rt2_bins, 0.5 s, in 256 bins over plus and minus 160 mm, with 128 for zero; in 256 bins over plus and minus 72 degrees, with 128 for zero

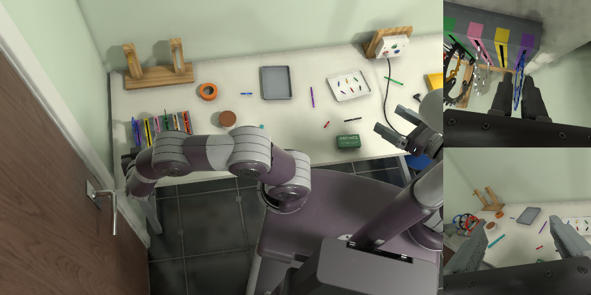R 332 -57 260, 51 83 -21, 81 -55 -22, 94. L 152 638 85, 74 35 -57, -43 90 -1, 18. Base. Camera -344 248 1365, 40 10 -91, 25 -97 0

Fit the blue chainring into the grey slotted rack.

0 128 128 128 128 128 128 0 128 128 128 128 128 128 255 128 128 128
